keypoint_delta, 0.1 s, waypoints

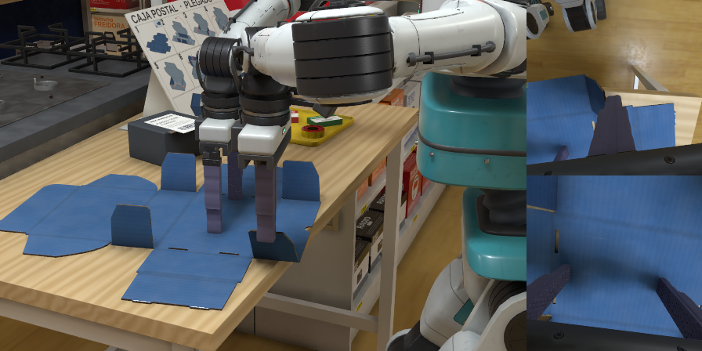R -67 518 1181, 0 100 0, -20 0 -98, 128. L 1 463 974, 0 100 1, -21 1 -98, 0. Base. Camera 533, 0 36 93, 100 1 0

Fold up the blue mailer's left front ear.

R500518500500500500500500500 L500500530500500500500500500 B500500500
